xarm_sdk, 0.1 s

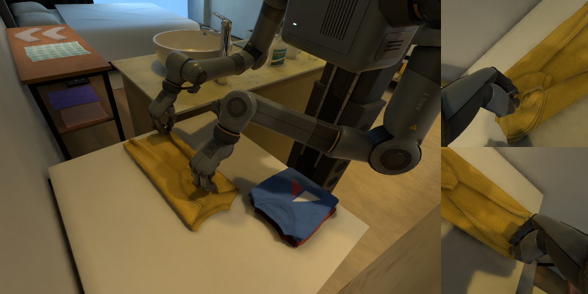R 469 -220 807, -16 -3 -99, 97 20 -16, 0, tips 18 43 122, 24 58 125, 6 57 125, -13 51 121. L 437 61 818, -16 -2 -99, -96 -22 16, 0, tips 17 -45 120, 25 -58 124, 6 -57 124, -13 -53 121. Base. Camera 615 430 1274, -38 -67 -64, -89 45 6
right.set_servo_cartesian([469.1, -219.7, 807.4, -170.8, 0.1, 101.7])
right.set_gripper_position(0)
right.move_thumb(17.7, 42.8, 121.8)
right.move_index(24.5, 58.2, 125.0)
right.move_middle(5.6, 56.7, 124.7)
right.move_ring(-12.9, 50.9, 121.2)
left.set_servo_cartesian([437.3, 60.7, 818.0, 170.6, 0.7, -77.2])
left.set_gripper_position(0)
left.move_thumb(17.5, -45.3, 120.3)
left.move_index(24.5, -58.5, 124.3)
left.move_middle(5.6, -57.5, 123.9)
left.move_ring(-13.1, -52.7, 121.2)
base.move(0.0, 0.0, 0.0)

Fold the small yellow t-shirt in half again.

right.set_servo_cartesian([469.2, -219.9, 805.5, -170.9, 0.1, 101.7])
right.move_thumb(20.7, 64.7, 111.6)
right.move_index(23.5, 40.3, 117.9)
right.move_middle(5.6, 48.5, 120.7)
right.move_ring(-13.0, 50.3, 121.1)
left.set_servo_cartesian([437.4, 60.7, 812.5, 170.1, 0.6, -77.1])
left.move_thumb(19.7, -62.7, 112.0)
left.move_index(23.5, -43.2, 118.2)
left.move_middle(5.6, -50.4, 120.7)
left.move_ring(-13.2, -53.1, 121.2)
base.move(0.1, 0.0, 0.0)
